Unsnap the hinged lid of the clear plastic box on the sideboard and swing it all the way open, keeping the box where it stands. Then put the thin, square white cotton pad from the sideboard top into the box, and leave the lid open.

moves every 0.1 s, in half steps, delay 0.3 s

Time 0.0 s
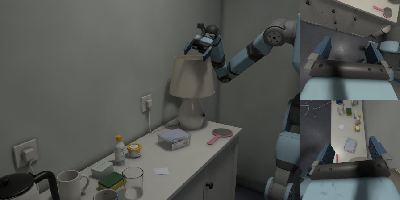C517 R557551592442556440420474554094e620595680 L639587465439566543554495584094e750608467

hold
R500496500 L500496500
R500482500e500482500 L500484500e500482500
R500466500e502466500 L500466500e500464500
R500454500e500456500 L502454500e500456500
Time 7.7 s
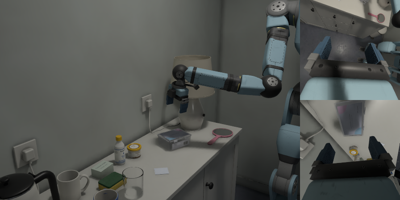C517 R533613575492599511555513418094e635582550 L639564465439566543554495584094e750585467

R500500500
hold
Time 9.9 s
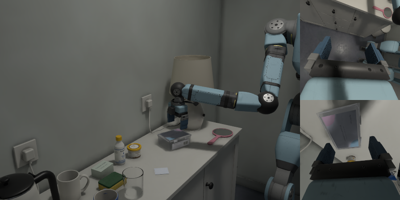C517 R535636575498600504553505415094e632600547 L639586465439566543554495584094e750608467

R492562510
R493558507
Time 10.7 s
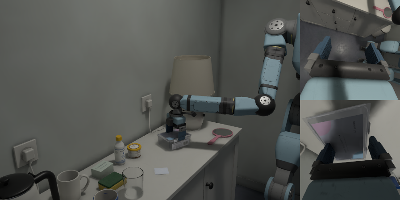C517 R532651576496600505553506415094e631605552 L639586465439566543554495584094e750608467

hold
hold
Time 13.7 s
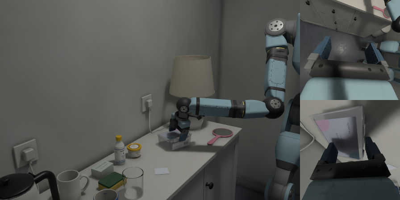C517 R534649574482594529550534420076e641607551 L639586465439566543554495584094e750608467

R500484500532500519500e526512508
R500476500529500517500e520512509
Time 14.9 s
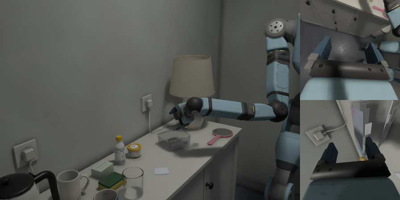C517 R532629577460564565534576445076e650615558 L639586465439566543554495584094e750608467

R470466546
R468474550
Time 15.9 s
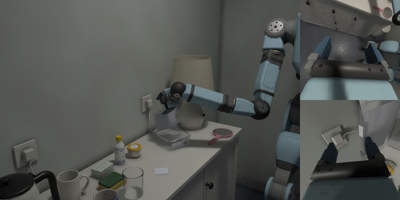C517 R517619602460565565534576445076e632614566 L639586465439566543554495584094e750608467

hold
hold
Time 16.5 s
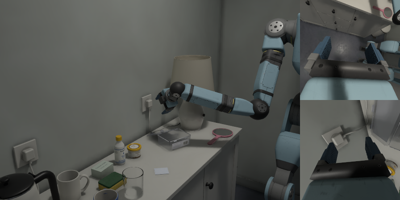C517 R516619603460565565534576445076e631615567 L639586465439566543554495584094e750608467

R503504435514468487500
R499510439514468487500
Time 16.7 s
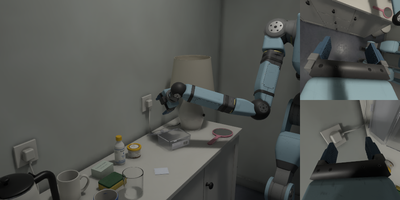C517 R517618598458564564539577449076e632615566 L639586465439566543554495584094e750608467

R498512443514468487500
R496512446514468487500
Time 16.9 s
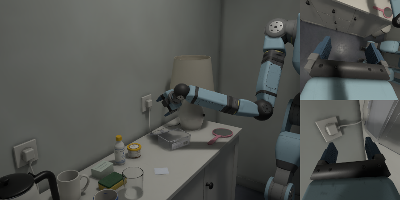C517 R518618591454562563548577459076e635615565 L639586465439566543554495584094e750608467

R495514446514468487500e511502496
R495514448514468487500
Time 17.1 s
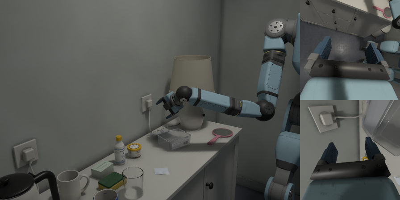C517 R518619585449562560556577469076e637616565 L639586465439566543554495584094e750608467

R495514448514468489500
R496516452514468489500
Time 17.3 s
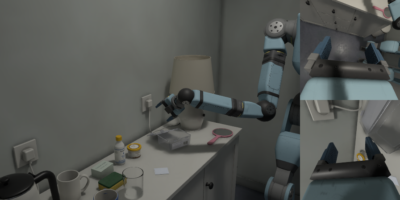C517 R517621579445561557563575481076e639616565 L639586465439566543554495584094e750608467

R494516452516466489500
R494514452517466491500
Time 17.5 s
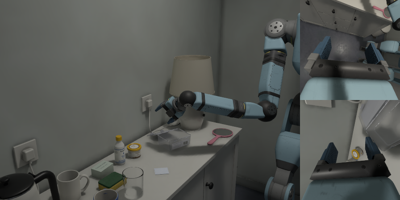C517 R517622573441560554568573493076e640617565 L639587465439566543554495584094e750608467

R496514452517468491500
R496516454517468491500
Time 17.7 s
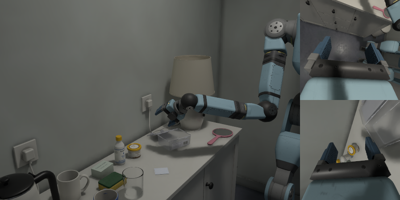C517 R516624566436560548572569510076e641618566 L639586465439566543554495584094e750608467

R494516456517468491500
R494514454519468491500
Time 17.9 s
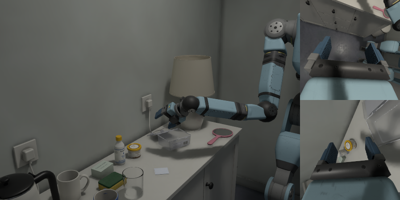C517 R516626562433559545572566520076e641618566 L639586465439566543554495584094e750608467

R494516454519468493500
R496516456517468493500
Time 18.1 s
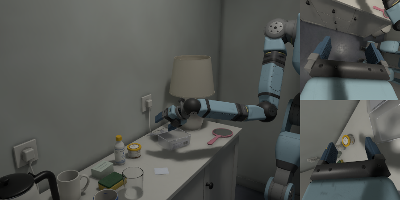C517 R515627557430559541571562534076e641619568 L639586465439566543554495584094e750608467

R496516456517468493500
R494514456519468495500
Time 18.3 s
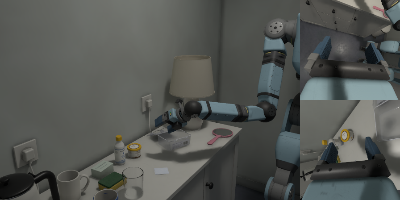C517 R514629552427558536568556546076e641619569 L639586465439566543554495584094e750608467

R496516456519468495500
R496516456519468495500e495502505
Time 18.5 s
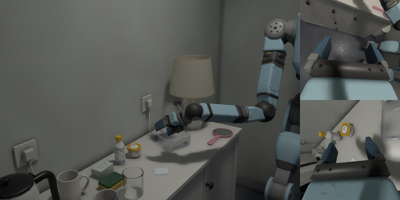C517 R514631545424558530562549561076e640620570 L639586465439566543554495584094e750608467

R497514458519468495500
R497514458518468497500
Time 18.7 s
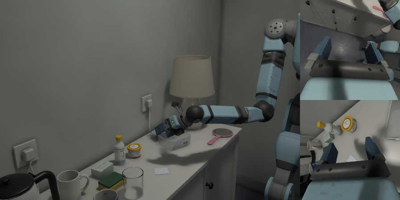C517 R513632542423557527557544569076e639620571 L639586465439566543554495584094e750608467

R497516460520468497500
R499516458520468497500
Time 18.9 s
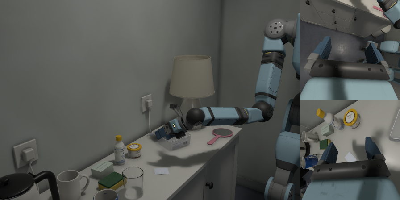C517 R513634537421557521548537579076e639620572 L639587465439566543554495584094e750608467

R499516458520468498500
R497516460520468498500
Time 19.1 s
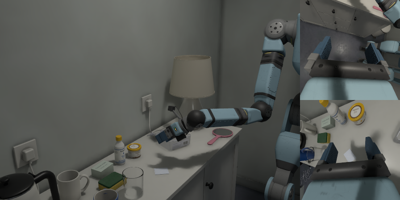C517 R513636532419557516539531587076e637620573 L639586465439566543554495584094e750608467

R497518460518468499500
R499518460518468499500
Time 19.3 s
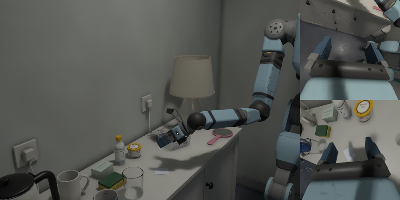C517 R512638527418557510528523593076e636620574 L639586465439566543554495584094e750608467

R500522465518470499500
R499520474516474499500
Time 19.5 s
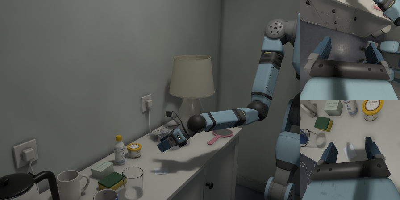C517 R512640523418557505516515597076e634620576 L639586465439566543554495584094e750608467

R499520484512480500500e493498507
R501512492506488501500
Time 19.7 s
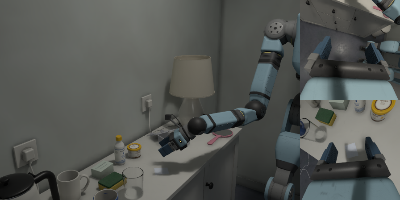C517 R512642519418557499504508600076e632620577 L639586465439566543554495584094e750608467

R501506496
hold
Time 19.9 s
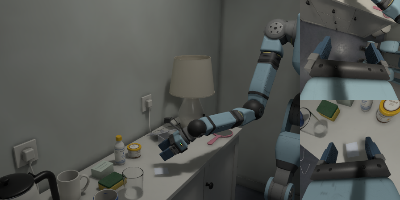C517 R512644516418557495495502600076e630620578 L639587465439566543554495584094e750608467

hold
hold
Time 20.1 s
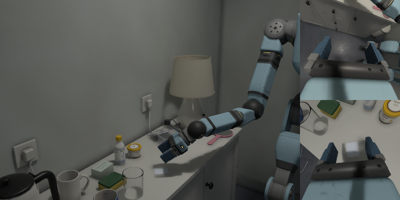C517 R512645516418557493492500600076e630620579 L639586465439566543554495584094e750608467

R496524499
R491550497
R489562498
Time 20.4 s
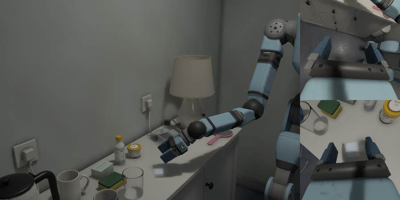C517 R512645515418557493492500600076e630620579 L639587465439566543554495584094e750608467

R489560498
R494548499
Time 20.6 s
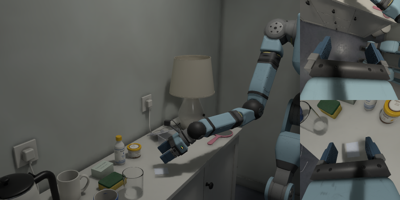C517 R512647515418557493492501600076e629619579 L639586465439566543554495584094e750608467

R496530501
R498514500
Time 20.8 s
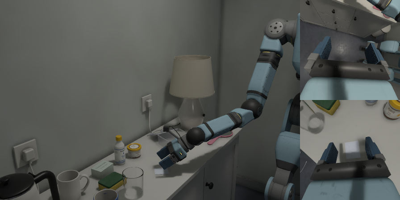C517 R510656515418557493492500600076e626618578 L639587465439566543554495584094e750608467

R500506500
hold
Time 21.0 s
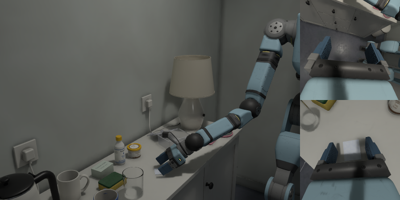C517 R509660515418557493492500600076e626618578 L639587465439566543554495584094e750608467

hold
R500506500500500498460
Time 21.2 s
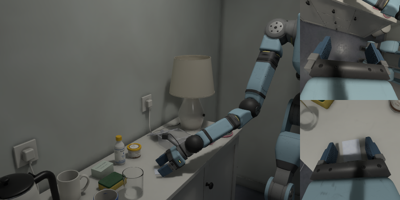C517 R509661515418557493492500600076e625617578 L639586465439566543554495584094e750608467

R500506500500500498460
R500506500500500500460
R500506500500498500460
R500506500500500498460
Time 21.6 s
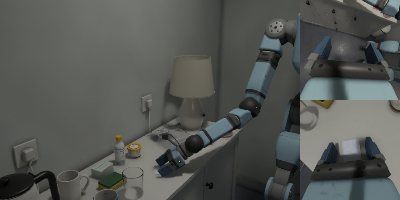C517 R509661515418557494492500600077e625617578 L639586465439566543554495584094e750608467

R498506500500500498490
R498506500500500500490
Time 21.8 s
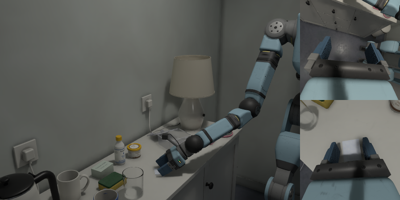C517 R509661515418557493492500600052e625617578 L639586465439566543554495584094e750608467

R500506498500500500492
R500506498500500500493
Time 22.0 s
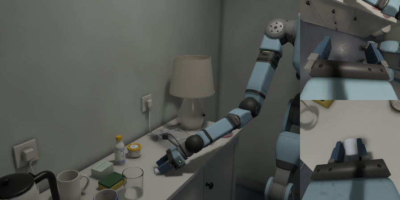C517 R509661515418557493492500600037e625617578 L639586465439566543554495584094e750608467

hold
hold
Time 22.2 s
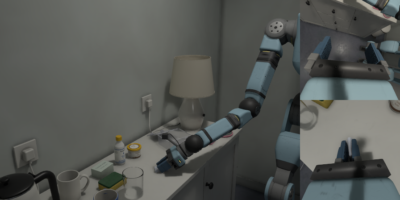C517 R509661515418557493492500600013e625617578 L639586465439566543554495584094e750608467

hold
hold
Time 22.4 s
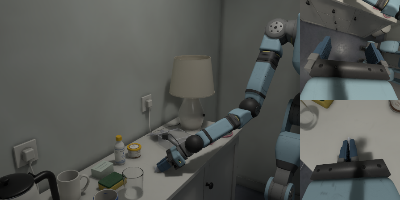C517 R509661515418557493492500600004e625617578 L639586465439566543554495584094e750608467

hold
hold
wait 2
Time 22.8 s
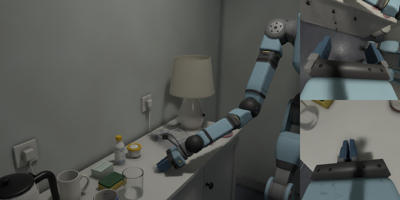C517 R509661515418557493492500600004e625617578 L639586465439566543554495584094e750608467

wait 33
R501494506499502496500
R505470517497506492500e516508501
R511448539494512489500e530516507
R524442567493520483500e537522516
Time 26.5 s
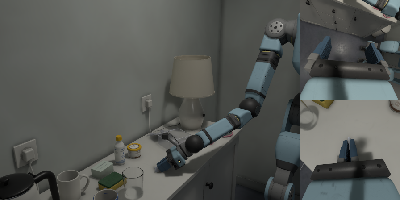C517 R509661515418557493492500600004e625617578 L639586465439566543554495584094e750608467

R530448588494526479500e538522520
R531458596494528479500e536518518
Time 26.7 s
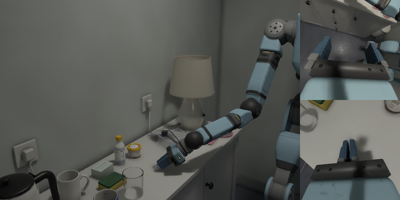C517 R510657518420560495495502600004e627618579 L638587465439566543554495584094e750608467

R530468600495530481500e531516517
R529472605497532482500e527512514
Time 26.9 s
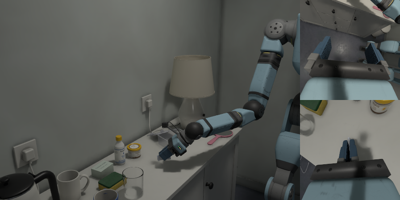C517 R514649529426567501506505600004e633622581 L639586465439566543554495584094e750608467

R529474607499532482500e522510510
R527476607499532484500e518508511
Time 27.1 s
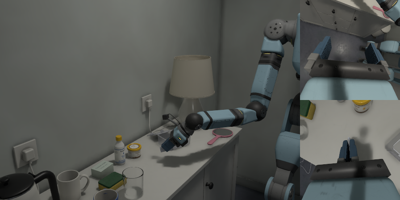C517 R517646537430571506515507599004e635623582 L639586465439566543554495584094e750608467

R525482607499534484500e512508512
R525486609501536486500e508506513
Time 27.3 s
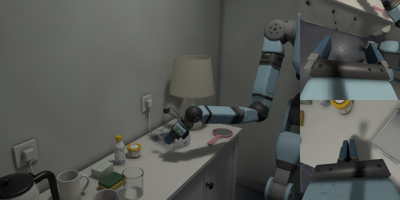C517 R520643548436576512527507596004e638625584 L639586465439566543554495584094e750608467

R522492600502532487500e506504513
R516500580503526491500e502504512
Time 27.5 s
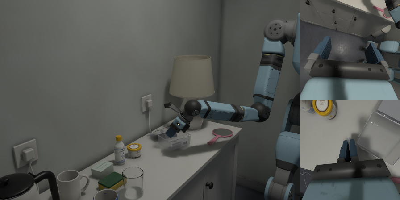C517 R523641560443580519538505592004e641626586 L639586465439566543554495584094e750608467

R509504553503518495500
R502502524
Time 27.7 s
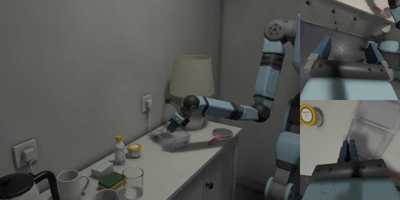C517 R527639574451583527552503585004e642627588 L639586465439566543554495584094e750608467

hold
R500500500
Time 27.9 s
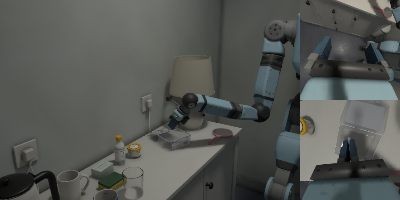C517 R528640580455584531557501582004e642627588 L639587465439566543554495584094e750608467

hold
R500518500497500494500
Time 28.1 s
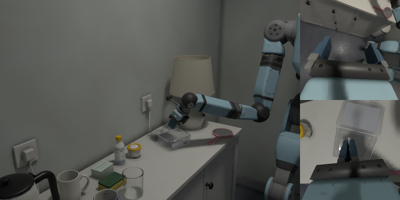C517 R528640581455584532559501581004e642627589 L639586465439566543554495584094e750608467

R500548502492500487500
R499568504489500486500
R499574504492500487500e498498500
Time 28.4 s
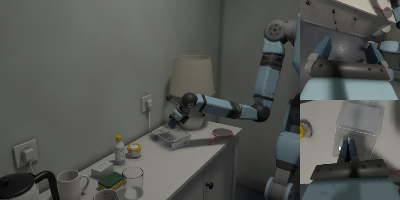C517 R528640581455584532559500581004e642627589 L639586465439566543554495584094e750608467

R500566502494500491500
R502552500
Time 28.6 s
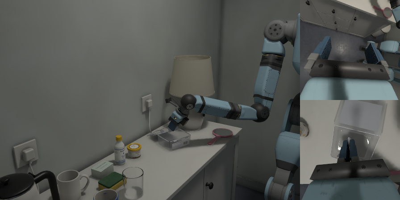C517 R528645582459587529559500581004e642627589 L639586465439566543554495584094e750608467

R502534500
R500514500498500500500
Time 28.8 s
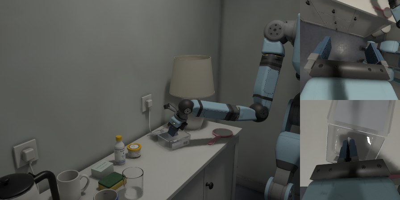C517 R528653582464589527559500581004e641627589 L639586465439566543554495584094e750608467

hold
hold
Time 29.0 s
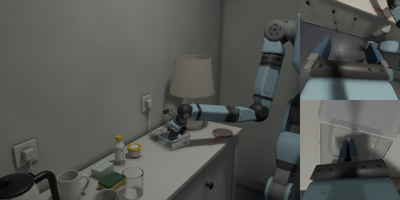C517 R528659582466590525559500581004e641627590 L639587465439566543554495584094e750608467

hold
R500500500500500500540
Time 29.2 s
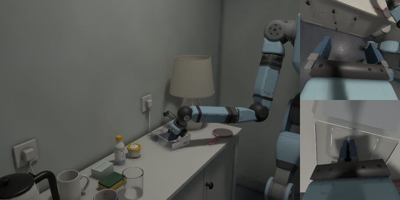C517 R528661582465590525559500581004e642627590 L639587465439566543554495584094e750608467

R500500500500500500540
R500500500500500500540
R500500500500500500533
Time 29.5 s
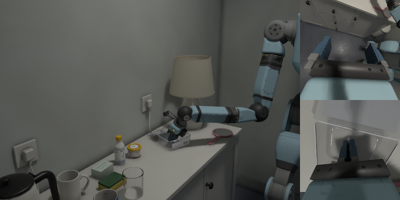C517 R528661582465590525559500581004e642627590 L639587465439566543554495584094e750608467

hold
hold
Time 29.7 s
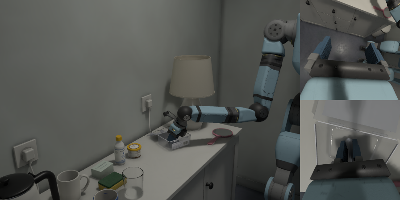C517 R528661582465590525559500581027e642627590 L639587465439566543554495584094e750608467

R500484500
R500456500502500502500
